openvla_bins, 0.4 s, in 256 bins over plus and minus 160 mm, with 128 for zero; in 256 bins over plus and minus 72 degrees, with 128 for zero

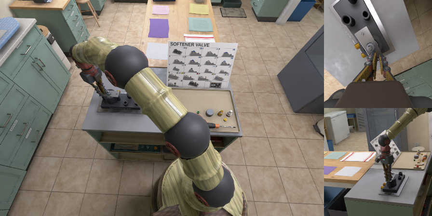R -360 -96 917, 0 52 85, -51 74 -45, 8. Camera 861, 1 -52 -86

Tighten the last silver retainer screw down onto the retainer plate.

128 127 127 128 128 128 29
